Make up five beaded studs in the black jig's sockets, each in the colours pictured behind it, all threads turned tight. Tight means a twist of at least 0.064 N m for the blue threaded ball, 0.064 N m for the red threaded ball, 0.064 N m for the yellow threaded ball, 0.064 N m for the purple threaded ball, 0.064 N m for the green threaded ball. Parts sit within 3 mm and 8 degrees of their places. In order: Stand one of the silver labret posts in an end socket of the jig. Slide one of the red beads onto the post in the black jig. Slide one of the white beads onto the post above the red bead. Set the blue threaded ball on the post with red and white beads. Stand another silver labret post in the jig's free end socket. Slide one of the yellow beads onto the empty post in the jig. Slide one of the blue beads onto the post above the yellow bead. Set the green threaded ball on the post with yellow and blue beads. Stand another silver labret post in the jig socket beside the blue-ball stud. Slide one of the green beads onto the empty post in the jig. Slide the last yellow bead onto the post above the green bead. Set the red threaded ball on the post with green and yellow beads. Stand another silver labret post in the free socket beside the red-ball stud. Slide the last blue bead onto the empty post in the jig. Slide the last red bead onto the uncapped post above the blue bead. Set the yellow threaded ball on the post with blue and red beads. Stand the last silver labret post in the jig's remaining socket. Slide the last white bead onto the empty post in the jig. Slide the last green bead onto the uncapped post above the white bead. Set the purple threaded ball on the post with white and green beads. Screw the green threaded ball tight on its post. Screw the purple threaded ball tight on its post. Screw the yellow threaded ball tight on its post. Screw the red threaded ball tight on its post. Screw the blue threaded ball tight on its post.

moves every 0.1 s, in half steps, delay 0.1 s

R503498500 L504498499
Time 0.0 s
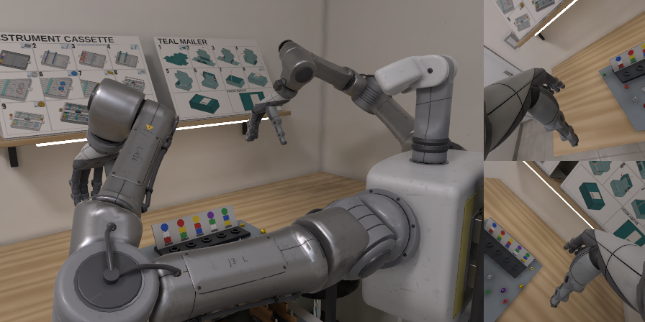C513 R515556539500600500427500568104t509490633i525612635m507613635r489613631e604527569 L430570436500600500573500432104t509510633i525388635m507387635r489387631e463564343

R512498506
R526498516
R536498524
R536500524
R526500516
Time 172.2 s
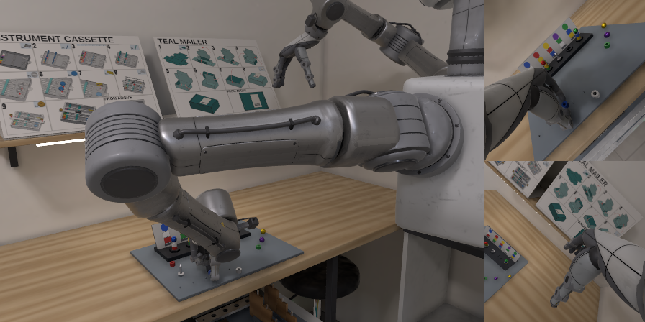C513 R536516545500600500427500568104t509490633i525612635m507613635r489613631e626489573 L478626468499600502538502407007t517466623i518431624m507453580r489457571e464529372

L503502498500502500500t501494500i501505500
Lt501495500i501505500
Lt500498499i500502499
Lt500496498i500505498m500500499r500500499
Lt500496498i501506497m500500496r500500497
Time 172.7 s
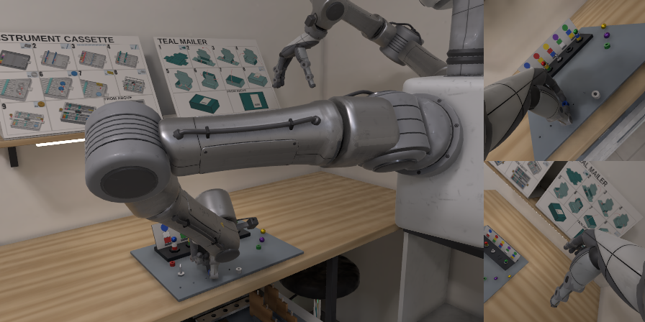C513 R536516545500600500427500568104t509490633i525612635m507613635r489613631e626489573 L478626468499600502537502407001t518460623i518433624m507453580r489457571e464530372

L503498498
L503476500500504500500t500496499m500500496r500500497
L500452510500510500500m500500497r500500497
L496438532500518500500m500500497r500500497
L491438557498524501500t500495498m500500497r500500497
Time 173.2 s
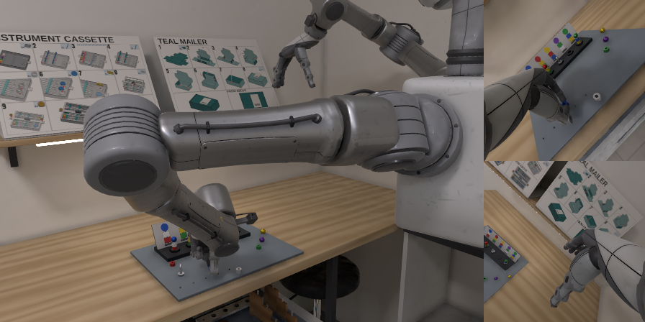C513 R536516545500600500427500568104t509490633i525612635m507613635r489613631e626489573 L478621469500600502534502406000t518460622i519435623m507453575r489457567e464526371

L489456581498526501500
L488476591500524500500t500495498m500499497r500499498e485466594
L486490595500524500500
L486494595500526500500
L486498595501526502500t500495499r500499499
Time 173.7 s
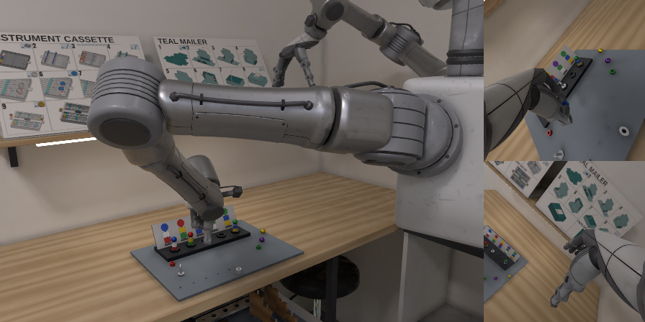C513 R536516545500600500427500568104t509490633i525612635m507613635r489613631e626489573 L474612489500600501512501401000t518460622i519435623m507452570r489456563e461515390

L488500587501522502500
L491504567501518502500
L495508542503512500500
L498506518
hold
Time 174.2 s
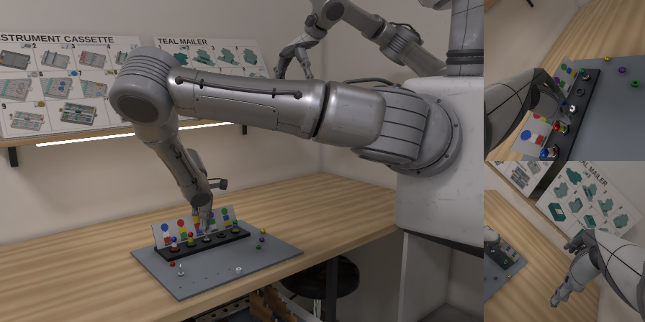C513 R537516546500600500427500568104t509490633i525612635m507613635r489613631e626489573 L471614510500600502493502400000t518460623i519435623m507452570r489455563e462511413

hold
hold
L500502497
L500504497
L500506497
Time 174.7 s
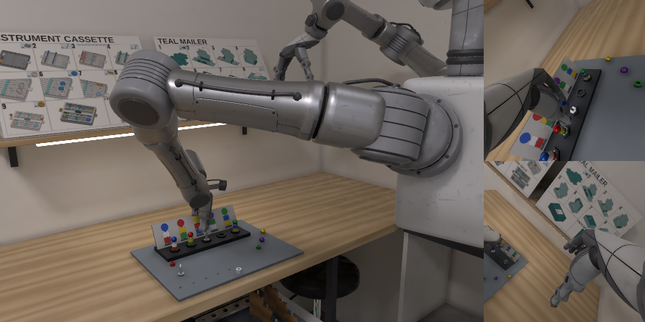C513 R537516545500600500427500568104t509490633i525612635m507613635r489613631e626489573 L471614510500600502493502400000t518460623i519435623m507452570r489455563e462512413

L500510497
L502514496
L503520498
L502522499
L502520499
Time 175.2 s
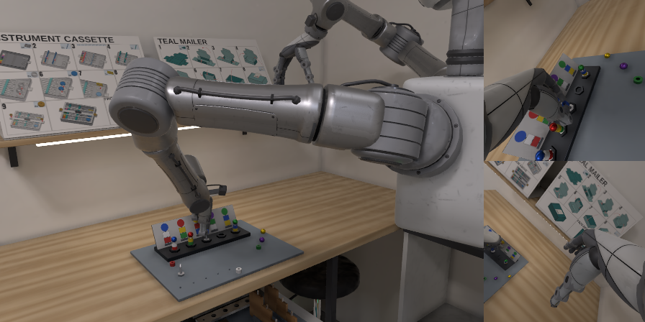C513 R537516545500600500427500568104t509490633i525612635m507613635r489613631e626489573 L471618510500600502493502400000t518460623i519435623m507452570r489455563e462516413

L502516499
L502510499
hold
hold
Lt500496498i500503499r500499499
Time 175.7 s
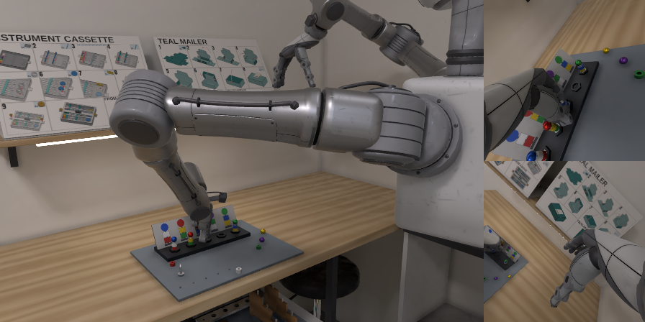C513 R536516545500600500427500568104t509490633i525612635m507613635r489613631e626489573 L471621510500600502493502400000t518460622i519435623m507452570r489455563e461520413

Lt500499500i500501500r500499500
Lt500501500i500499500r500501500
Lr500501501
Lt500501500i500499500
Lt500501500i500499500
